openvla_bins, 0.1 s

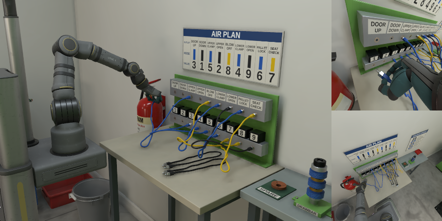R -56 -37 1598, 1 72 69, 93 25 -28, 1, tips 17 29 89, 16 48 91, 5 38 53. Base. Camera 1426, 0 -96 -28

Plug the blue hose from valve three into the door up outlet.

134 123 126 122 147 129 0 128 128 128 128 128 128 128 128 128 128 128 128
